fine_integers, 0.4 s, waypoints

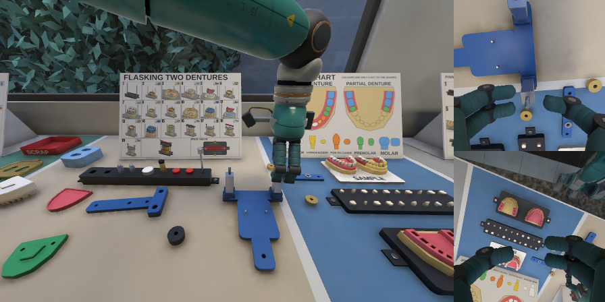R 328 -364 1102, 0 0 -100, -40 92 0, 35, tips 0 -27 130, 12 25 130, -12 25 131. L 469 -112 876, -2 0 -100, 99 -16 -2, 31, tips 0 25 130, 12 -24 131, -12 -23 131. Base. Head 0 28. Camera 199 0 1072, 88 0 -47, 0 -100 0
32786,-36354,110203,6345,-30767,-32,3468,0,-2665,12968,1151,2513,13050,-1151,2513,13050,46933,-11167,87587,-23830,-20351,261,3112,0,2468,12969,1151,-2363,13080,-1151,-2344,13078,0,0,0,-1,4878

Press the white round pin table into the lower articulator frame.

32770,-36351,110160,6343,-30765,-28,3493,0,-2641,12957,1152,2476,13015,-1151,2476,13015,48455,-3815,92279,-23774,-20388,294,3871,0,2861,12967,1151,-2723,13078,-1152,-2702,13075,-13,30,2,6,4878
